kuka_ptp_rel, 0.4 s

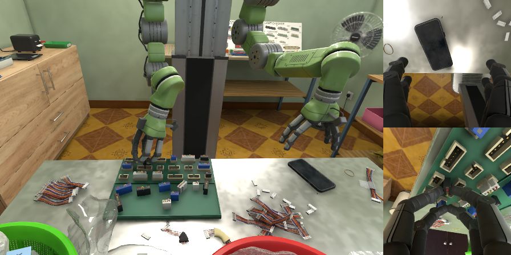R joints -11 -14 24 99 116 122 109, 460 -217 49, 23 -33 -91, 82 57 0, 9, tips 18 -13 146, 18 12 146, -18 6 145, -18 -5 146. L joints 15 -22 78 51 128 137 -157, 467 302 117, 0 0 -100, 0 -100 0, 126, tips 18 74 147, 18 -74 147, -18 -74 147, -18 74 147. Torso joints 697. Base. Camera 998 -104 490, -85 6 -51, 5 100 4

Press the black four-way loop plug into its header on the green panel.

R: PTP_REL {A1 -0.25, A2 -0.26, A3 2.21, A4 0.39, A5 -2.69, A6 3.94, A7 -2.63}
R: GRIP(0.0)
R: SET_thumb({thumb_x 0.0, thumb_y 7.4, thumb_z -5.4})
R: SET_index({index_x 0.0, index_y -9.6, index_z -9.5})
R: SET_middle({middle_x 0.0, middle_y -10.1, middle_z -9.6})
R: SET_ring({ring_x 0.0, ring_y 9.0, ring_z -9.5})
